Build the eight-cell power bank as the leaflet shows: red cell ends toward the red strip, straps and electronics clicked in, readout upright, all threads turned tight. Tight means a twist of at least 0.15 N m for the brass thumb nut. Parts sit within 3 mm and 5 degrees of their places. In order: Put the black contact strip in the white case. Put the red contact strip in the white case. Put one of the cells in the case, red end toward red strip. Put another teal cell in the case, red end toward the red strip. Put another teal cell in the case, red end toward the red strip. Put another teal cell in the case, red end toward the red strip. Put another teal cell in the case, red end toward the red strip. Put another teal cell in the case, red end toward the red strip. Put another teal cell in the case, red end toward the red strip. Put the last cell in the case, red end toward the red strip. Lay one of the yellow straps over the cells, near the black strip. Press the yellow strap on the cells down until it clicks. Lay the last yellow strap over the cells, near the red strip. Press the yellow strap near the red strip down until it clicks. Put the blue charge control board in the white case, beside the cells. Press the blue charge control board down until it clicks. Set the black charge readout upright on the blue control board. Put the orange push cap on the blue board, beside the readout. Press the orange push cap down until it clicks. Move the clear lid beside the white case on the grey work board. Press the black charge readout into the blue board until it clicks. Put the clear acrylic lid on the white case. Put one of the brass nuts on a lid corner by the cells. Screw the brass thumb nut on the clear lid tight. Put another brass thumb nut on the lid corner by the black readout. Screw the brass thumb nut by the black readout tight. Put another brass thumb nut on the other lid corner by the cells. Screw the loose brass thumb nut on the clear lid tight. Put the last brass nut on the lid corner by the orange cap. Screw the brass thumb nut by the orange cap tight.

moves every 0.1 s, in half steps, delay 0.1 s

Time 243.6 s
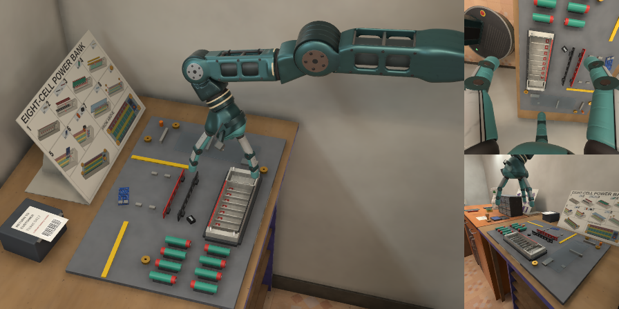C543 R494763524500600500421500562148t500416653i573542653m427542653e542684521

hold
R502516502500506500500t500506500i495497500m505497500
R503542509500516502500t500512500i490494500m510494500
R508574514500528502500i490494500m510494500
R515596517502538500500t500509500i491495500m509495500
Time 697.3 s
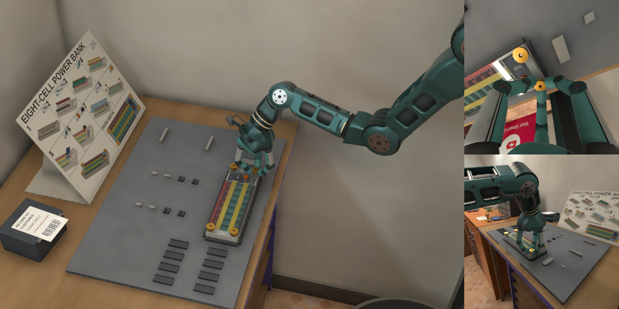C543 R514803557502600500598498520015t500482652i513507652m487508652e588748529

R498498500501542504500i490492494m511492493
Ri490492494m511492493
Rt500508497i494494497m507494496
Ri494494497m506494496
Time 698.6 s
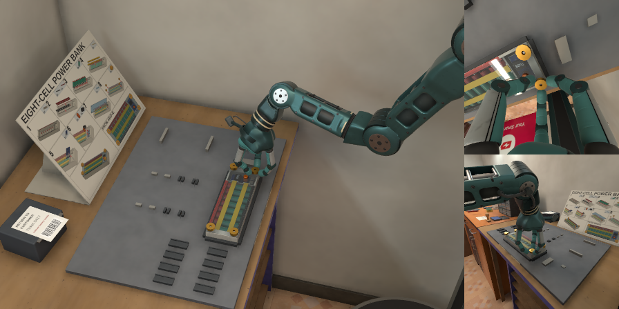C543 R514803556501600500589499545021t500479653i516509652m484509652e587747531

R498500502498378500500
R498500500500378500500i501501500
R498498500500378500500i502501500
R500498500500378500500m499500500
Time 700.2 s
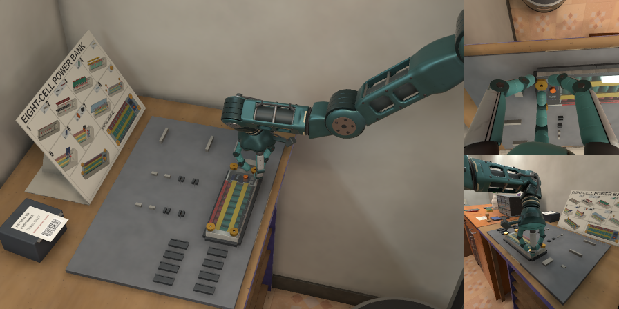C543 R513803556500600499433499426027t500478653i519511653m481511652e565734527

R502500498502378500500
R502500500500378500500
R504502501500378500500
R502502500500380502500
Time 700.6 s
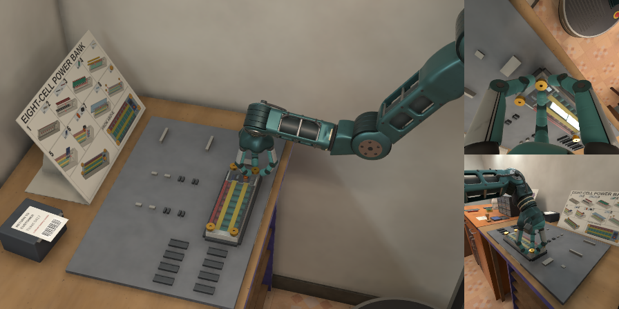C543 R514803556500600499514499401027t500478653i519511653m481511652e580745522

R500500500500388502500
R500498502502426502500
hold
hold
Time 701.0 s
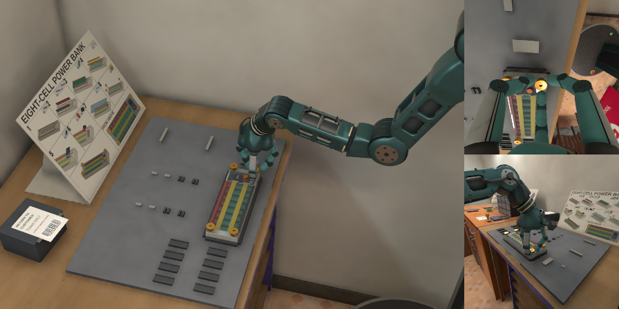C543 R514803556500600500577500436027t500478653i519511653m481511652e589749523

R500502500500500500500
hold
R500500500t500503500i498499500m501499500
R500500500500502500500t500506500i496497500m506496500
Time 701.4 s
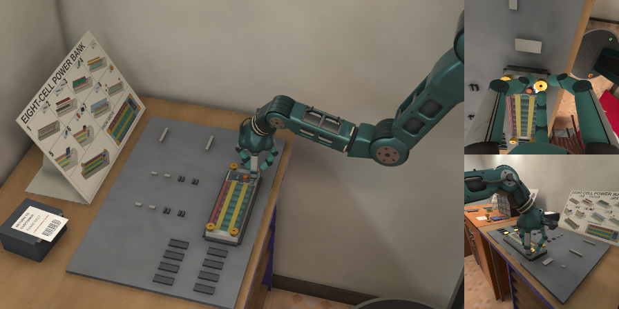C543 R514803556500600500579500438027t500478653i519511653m481511652e590750523

R500500500500504500500m504498500
R500502500498512500500i495497500m504498500
R500504500498524500500t500500499i495497500m500500499
R502504498500558498500t500504499i498499499m503498499
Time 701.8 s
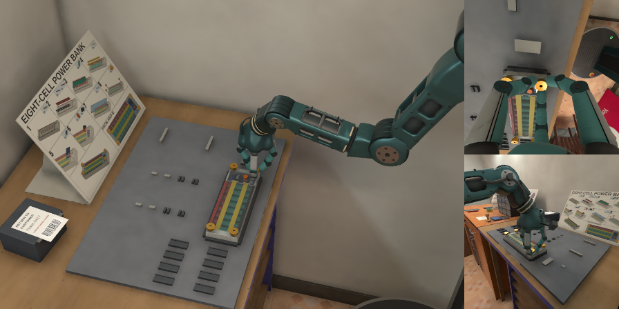C543 R514803556500600500576500435019t500482653i515509653m484509653e589749523

R502502498500592498500t500508497i493496496m508495496
R498500500500614500500t500512495i489494493m513492494
R498500500500618500500t500514493i488493492m514491492
R498500500500618498500t500513494i488493493
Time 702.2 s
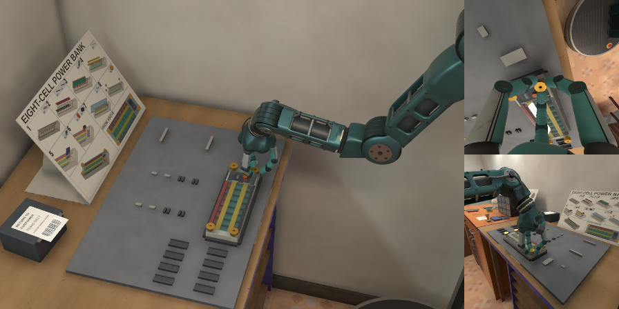C543 R514803556500600499528499404016t500483653i513507652m485509652e583747522

R498498502500618498500t500512494
R500498502500620500500
R500498502500618500500
R499498504500618498500
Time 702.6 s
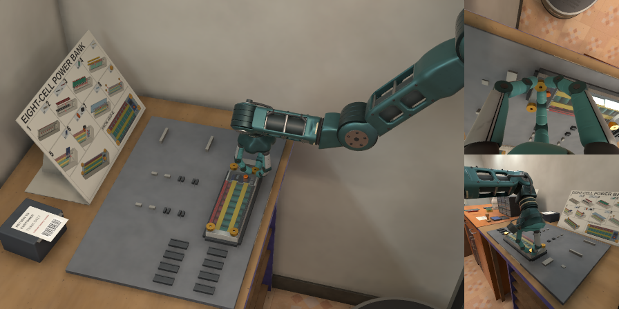C543 R514803556499600499447499415015t500483653i513507652m485508652e568737525

R499498504498618498500
R501498504498620500500
R502498502500620502500
R504498503500620502500
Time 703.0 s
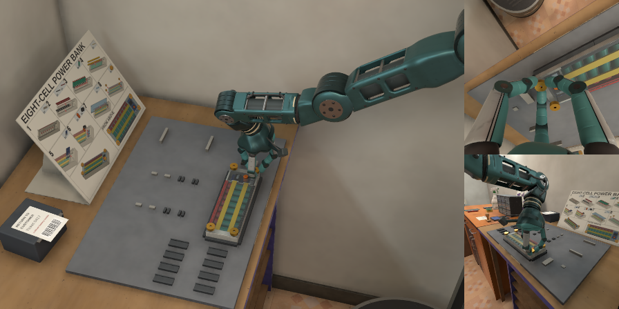C543 R513803556500600500401500484015t500483653i513507652m486508652e554721534

R504498503498620502500e509490542
R504498503498622502500
R504498503498620500500
R504498503498620502500
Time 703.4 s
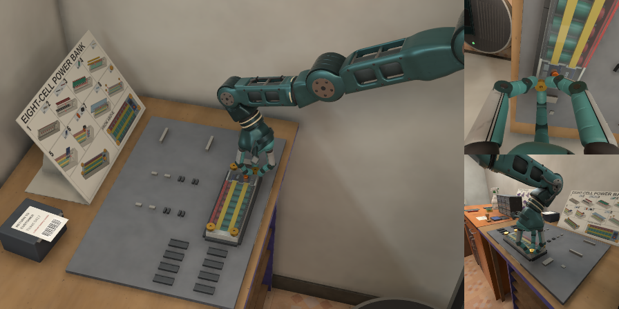C543 R513803556500600501423499564015t500483653i513508652m486508652e555718542

R502498500497620504500m511492494
R502500500497620504500
R500500500498620502500
R500500500500620502500
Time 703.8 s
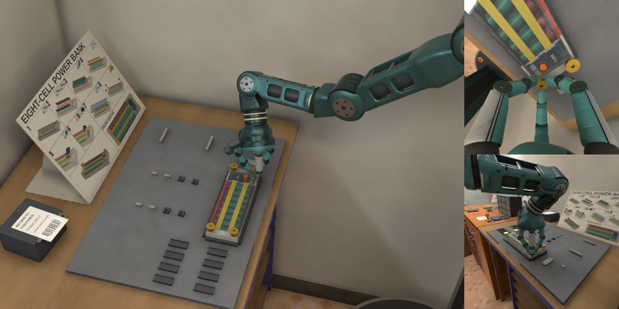C543 R514803557501600501497500600016t500483653i514508652m487508652e569733541

R500500500501616504500
R498498500499578504500
R498498502499534504500i485491492m509494495
hold
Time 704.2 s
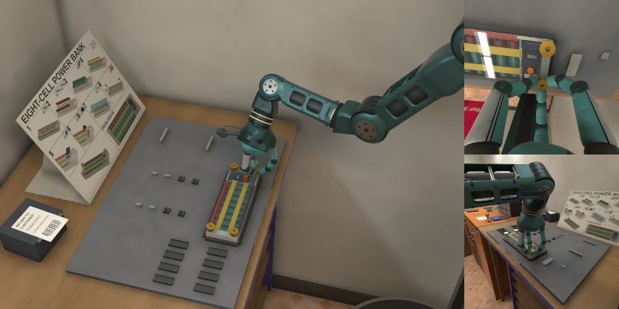C543 R514803556501600500565500576015t500484652i516509653m488507651e581743535

hold
R500500502502530502500
R499500504502560502500t500517491i477485484m516490490
R499498504500572500500t500523488i470482478m523487484
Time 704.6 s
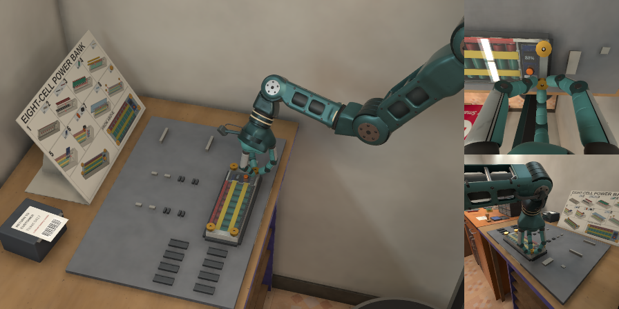C543 R514803556501600500573500569015t500484652i515509653m488507651e583744534

R499498504500574500500t500523487i470481477m523486483
R499500504502574502500i470481477
R501498504502574502500i471482478m523487484
R502498500502576500500i471482478m525486483
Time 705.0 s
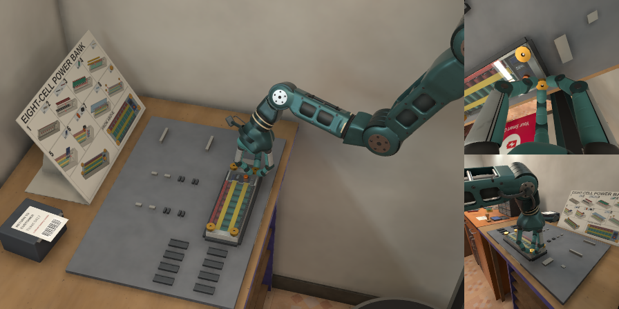C543 R514803556501600499597500524015t500484652i514508652m487507651e588748529

R500498498502570500500i473483480m526485482
R498500500502544502500t500525486i475484481m525486483
Ri475484481
R497500504500506500500i475484481m524486483
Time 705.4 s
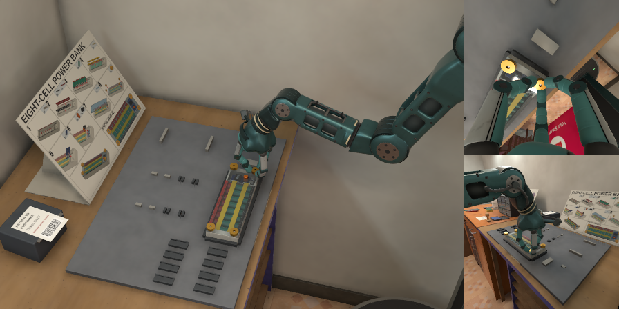C543 R514803556500600500598500480014t500482653i512507651m488507651e591750525

Ri475483481
Ri476483481
Rt500520490i481487487m518489488
Rt500507497i493495496m507496497
Rt500499500i501500500m499500500
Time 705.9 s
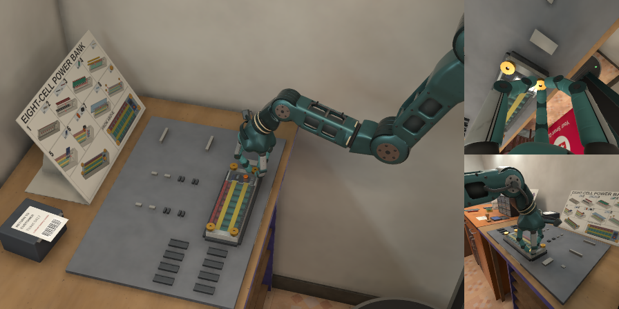C543 R514803556500600500598500478014t500482653i512507651m488507651e591750525

R498500502t500499500
Rt500498500i501501500m499501500
Rt500498500i502501500m499501500
Rt500495500i504503500m496502500
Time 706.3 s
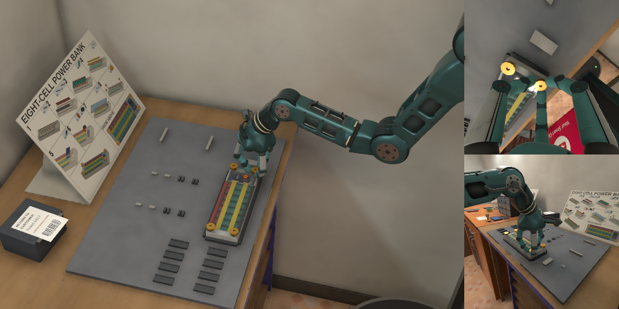C543 R514803556500600500597500478020t500480653i514508652m485509652e591750525

Rt500496499i505503500m495503499
Rm495503500
Rt500500499i503502501m497502501
R500498500
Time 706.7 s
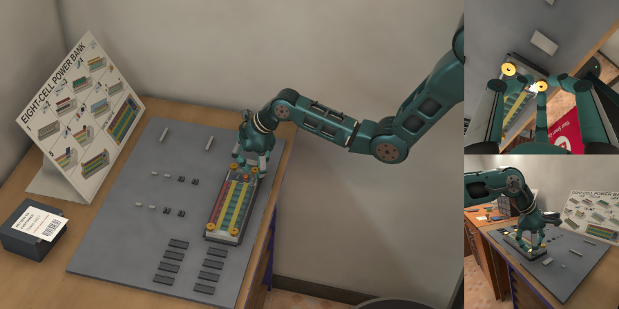C543 R514803556500600500597500478029t500476652i519511652m480512652e591750525

R500484500
R500472500
R500478500
hold
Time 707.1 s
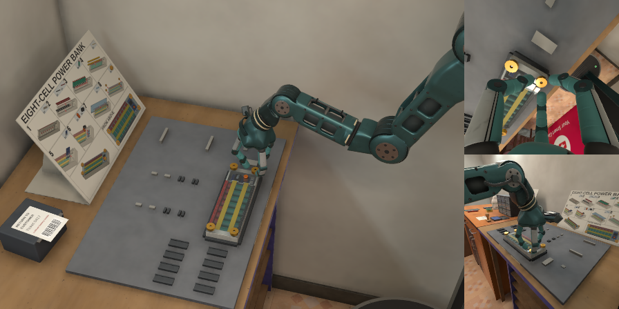C543 R514800556500600500597500478031t500476652i520512652m479512653e591750525

hold
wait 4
R500498500
hold
hold
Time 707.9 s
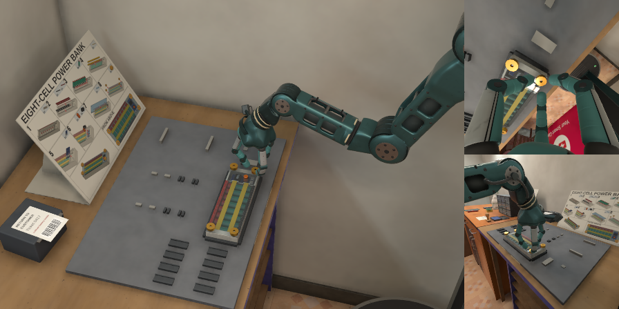C543 R514799556500600500597500478031t500476652i520512652m479512653e591750525

hold
R500480500
R502458498
R515438494
R531430487
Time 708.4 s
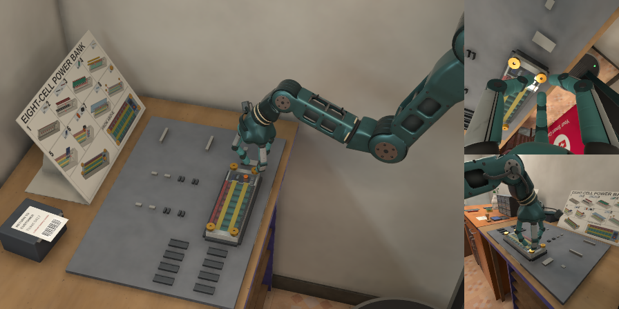C543 R514795556500600500597500478031t500476652i520512652m479512653e590750525

R548432482
R554440479
R550454480
R537466484
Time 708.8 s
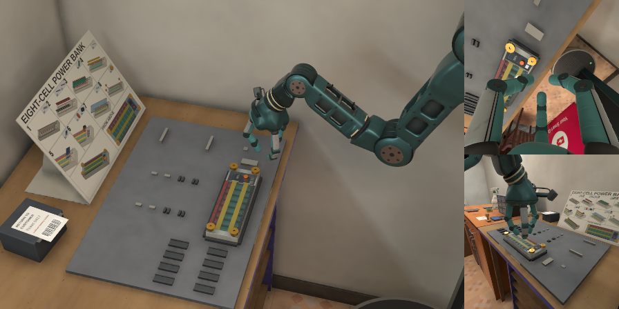C543 R522781553499600500597501478031t500476652i520512652m479512653e594751524

R520484491
hold
R500500500
hold
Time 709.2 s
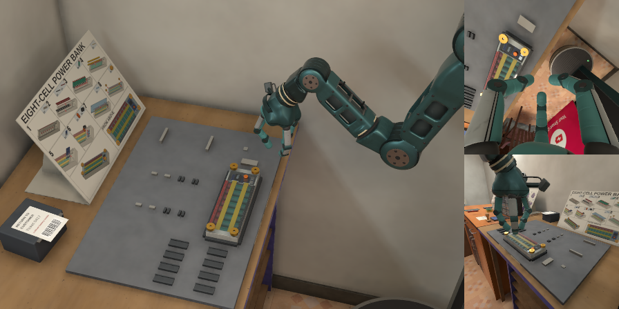C543 R528777551500600500597500478031t500476652i520512652m479512653e597752523

hold
R487520506500468500500
R472540511500436500500
R460554518500418500500
